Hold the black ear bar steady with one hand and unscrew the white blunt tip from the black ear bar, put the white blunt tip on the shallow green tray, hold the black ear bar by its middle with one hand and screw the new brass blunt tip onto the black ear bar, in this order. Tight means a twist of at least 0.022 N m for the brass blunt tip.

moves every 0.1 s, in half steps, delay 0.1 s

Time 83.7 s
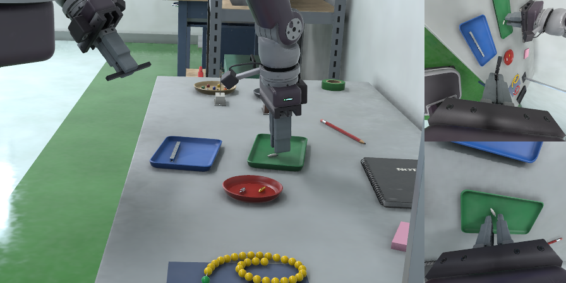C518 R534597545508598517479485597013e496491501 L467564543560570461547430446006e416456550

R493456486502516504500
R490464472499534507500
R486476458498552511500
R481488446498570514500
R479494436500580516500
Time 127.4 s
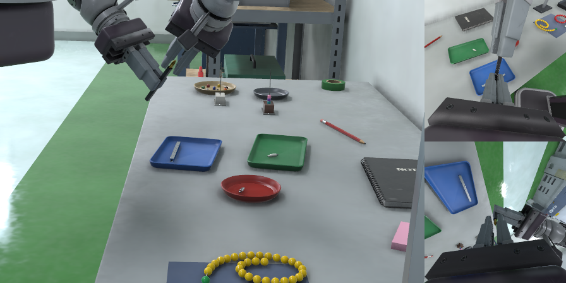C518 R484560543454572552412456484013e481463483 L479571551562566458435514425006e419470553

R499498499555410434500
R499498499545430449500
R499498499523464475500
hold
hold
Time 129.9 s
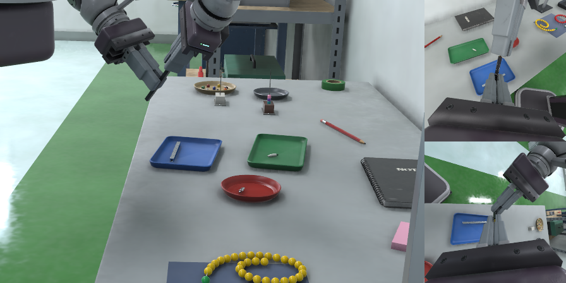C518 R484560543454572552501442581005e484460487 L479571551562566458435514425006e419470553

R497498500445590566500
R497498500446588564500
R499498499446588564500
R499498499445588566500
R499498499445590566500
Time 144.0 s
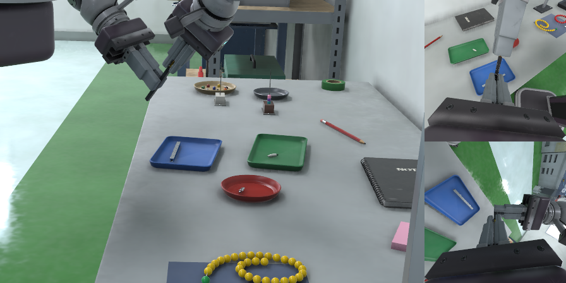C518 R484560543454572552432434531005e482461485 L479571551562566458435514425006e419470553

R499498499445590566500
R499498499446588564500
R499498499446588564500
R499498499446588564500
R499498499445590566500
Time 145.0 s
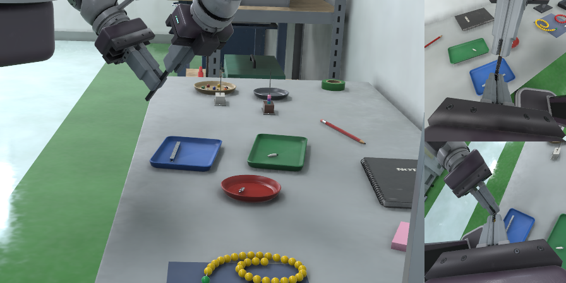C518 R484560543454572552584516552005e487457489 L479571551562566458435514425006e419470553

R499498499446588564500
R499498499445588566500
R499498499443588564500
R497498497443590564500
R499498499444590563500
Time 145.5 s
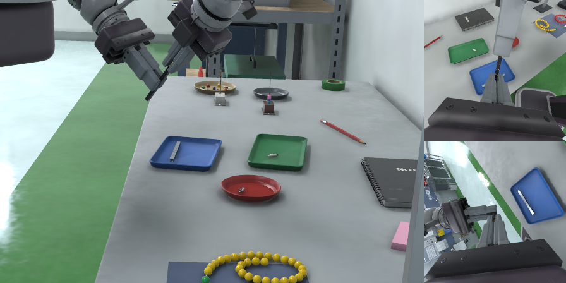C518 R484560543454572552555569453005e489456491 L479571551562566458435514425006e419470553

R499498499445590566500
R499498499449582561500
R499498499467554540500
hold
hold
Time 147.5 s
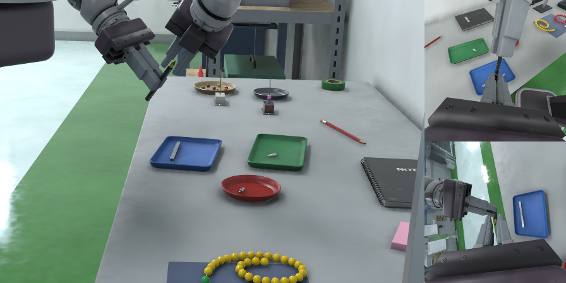C518 R484560543455572552587549508013e488456490 L479571551562566458435514425006e419470553

R497498497557410436500
R499498499555412434500
R499498499555412434500
R499498499554412436500
R499498499555410434500
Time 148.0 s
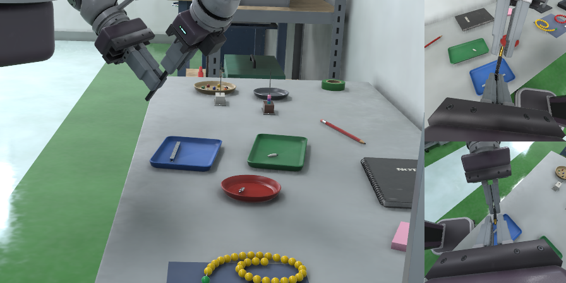C518 R484560543455572553556477580013e486458488 L479571551562566458435514425006e419470553

R499498499555410434500
R499498499556412437500
R499498499557412436500
R499500499555410434500
R499498499555410434500
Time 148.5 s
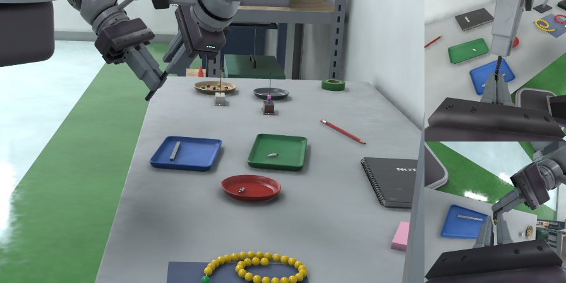C518 R484560543454572553463431562013e484460486 L479571551562566458435514425006e419470553

R497498500555410434500
R499498499555412434500
R497498497555412434500
R497498497555412434500
R499498499555412434500
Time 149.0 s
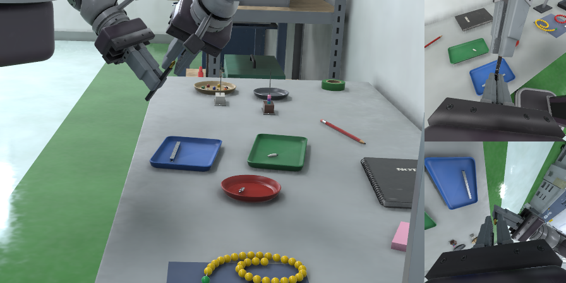C518 R484560543454572552411462475013e481463483 L479571551562566458435514425006e419470553

R499498499555412434500
R499498499542430449500
R499498499523466475500
R499498499507490493500
hold
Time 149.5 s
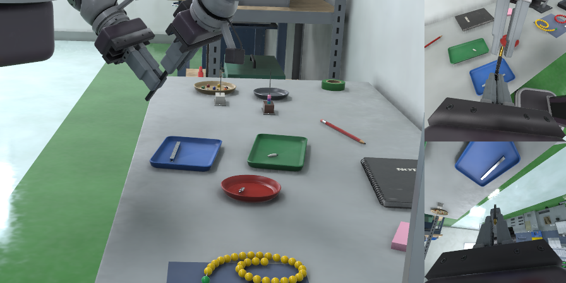C518 R484560543454572553435514425013e478466481 L479571551562566458435514425006e419470553

hold
R499500499500500500487
hold
R499498499
hold
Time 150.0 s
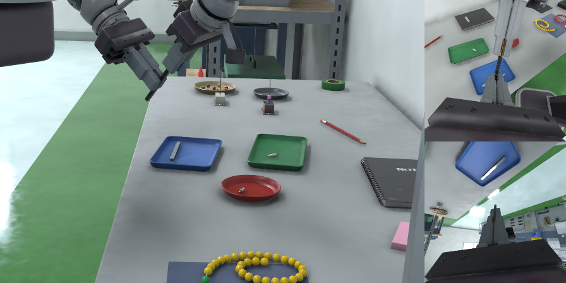C518 R484560543454572552436514425006e478466481 L479571551562566458435514425006e419470553

R499498499488520513500
R499498499466554539500
R499498499451580558500
R499498499446588564500
R499498499445588566500
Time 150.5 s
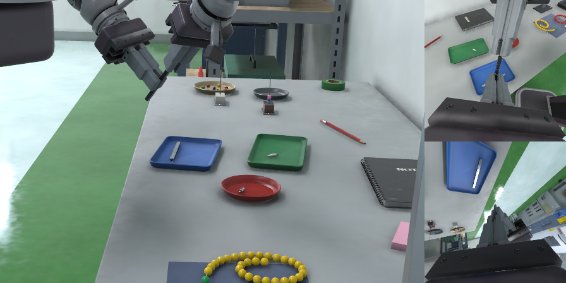C518 R484560543455572553413475458005e480464482 L479571551562566458435514425006e419470553

R499498499445588566500
R499498499446588564500
R499498499445588566500
R499498499445590566500
R499498499445590566500
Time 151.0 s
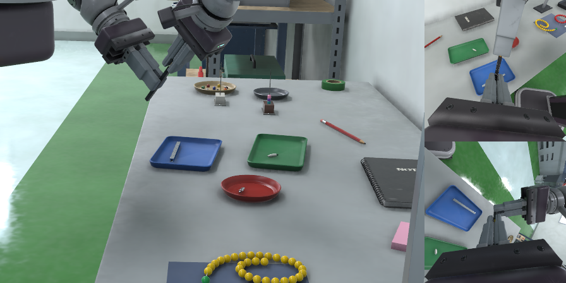C518 R484560543454572552446431548005e483461485 L479571551562566458435514425006e419470553

R499498499445588566500
R499498499445588566500
R499498499443590564500
R499498499444590563500
R499498499446588564500
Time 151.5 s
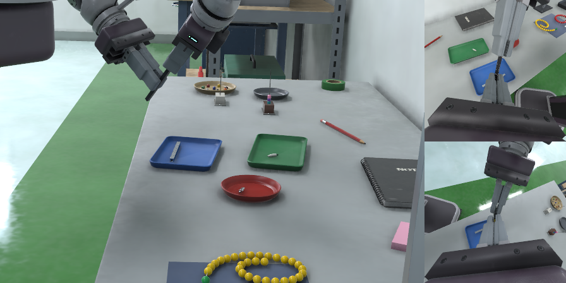C518 R484560543454572552540465585005e485459488 L479571551562566458435514425006e419470553

R499498499446588564500
R499498499445590566500
R499498499445590566500
R499498499445590566500
R499498499444588563500
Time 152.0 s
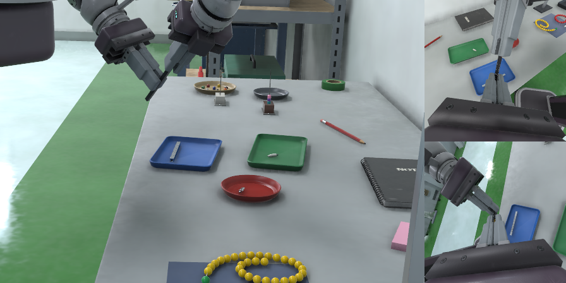C518 R484560543454572552589538526005e487457490 L479571551562566458435514425006e419470553

R499498499444588563500
R497498497446588564500
R499498499445590566500
R499498499445590566500
R499498499443588564500
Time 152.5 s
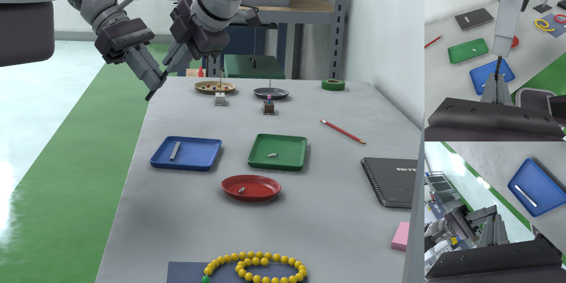C518 R484560543454572553538569439005e489456491 L479571551562566458435514425006e419470553

R499498499443588564500
R499498499455570551500
R499498499477536525500
hold
hold
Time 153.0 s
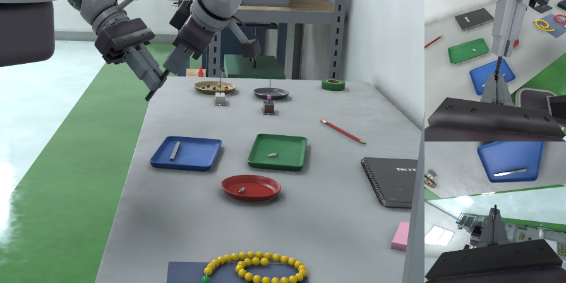C518 R484560543454572552471543415005e490455492 L479571551562566458435514425006e419470553

hold
R499498499500500500510
R499498499500500500508
hold
hold
R497498497513480485500
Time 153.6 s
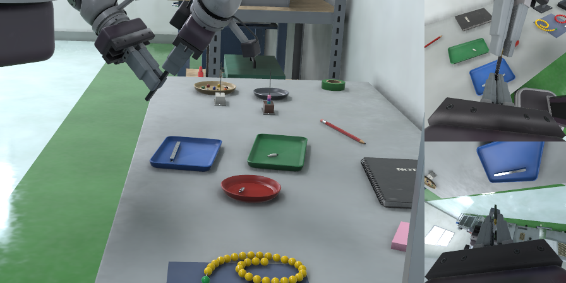C518 R484560543454572552471543415013e490455492 L479571551562566458435514425006e419470553

R497498497534446461500
R499498499550422443500
R499498499556414437500
R499498499555412434500
R499498499555412434500
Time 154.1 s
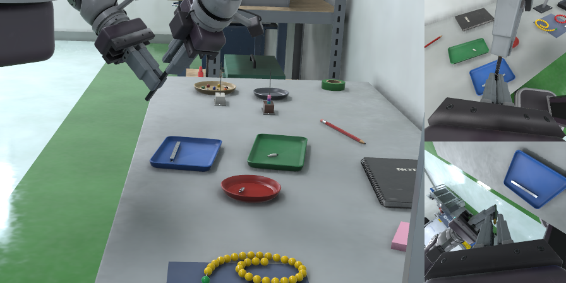C518 R484560543454572552539569439013e489456491 L479571551562566458435514425006e419470553

R497498500555410434500
R499498499557410436500
R499498499557412436500
R499498499555412434500
R497498497555412434500
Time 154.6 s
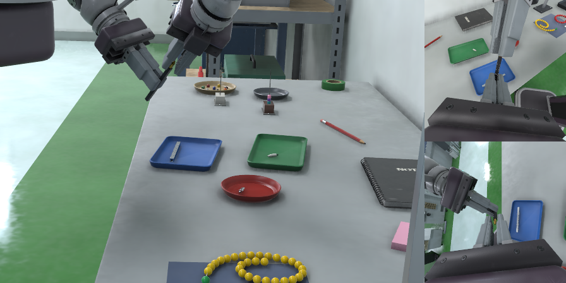C518 R484560543454572553589537527013e488457490 L479571551562566458435514425006e419470553

R497498497555410434500
R499498499555410434500
R497498500555410434500
R499498499557410436500
R499498499557412436500
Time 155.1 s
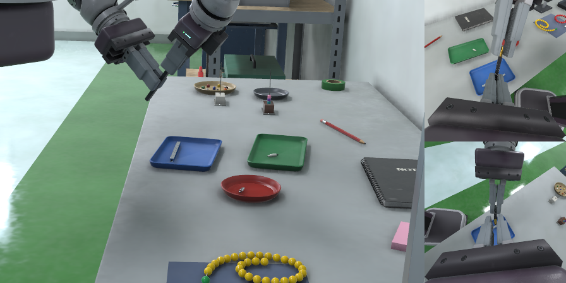C518 R484560543455572552548470583013e485458488 L479571551562566458435514425006e419470553

R499498499554412436500
R499498499555412434500
R499498499555410434500
R499498499555412434500
R499498499555410434500
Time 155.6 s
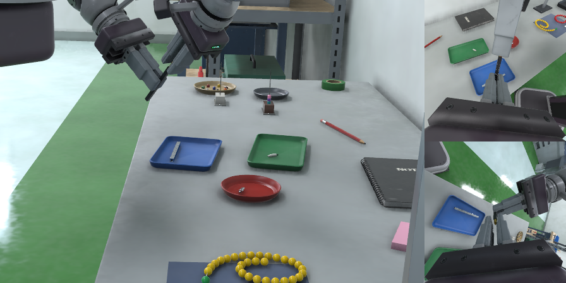C518 R484560543454572553454430555013e483461486 L479571551562566458435514425006e419470553

R499498499555412434500
R499498499555412434500
R499498499555412434500
R499498499555410434500
R499498499555412434500
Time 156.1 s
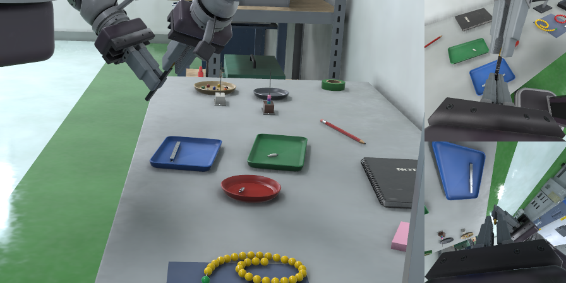C518 R484560543454572553413476457013e480464483 L479571551562566458435514425006e419470553

R499500499544430448500
R499498499523466475500
R499498499507490493500
hold
hold
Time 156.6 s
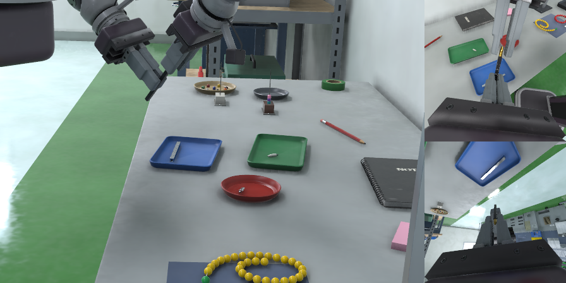C518 R484560543454572553436514425013e478466481 L479571551562566458435514425006e419470553

R497498497499502501487
hold
R499498499500500500500
hold
R497498500488518513500
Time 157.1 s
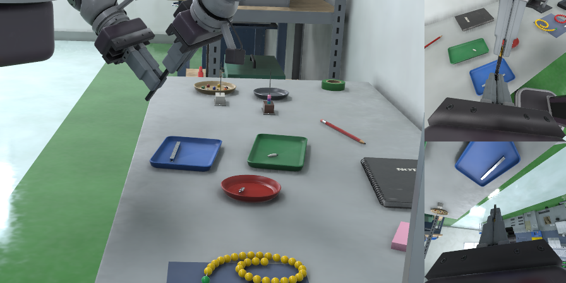C518 R484560543454572552435513425005e478466481 L479571551562566458435514425006e419470553

R497498500466554539500
R499498499451580558500
R499498499446588564500
R499498499446588564500
R499498499446588564500
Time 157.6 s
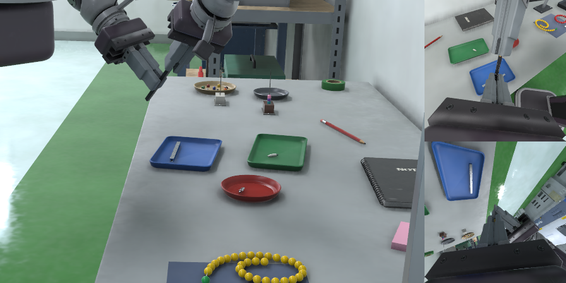C518 R484560543454572552411461476005e480463483 L479571551562566458435514425006e419470553

R499498499445588566500
R499498499445588566500
R499498499445588566500
R499498499445590566500
R499498499445590566500
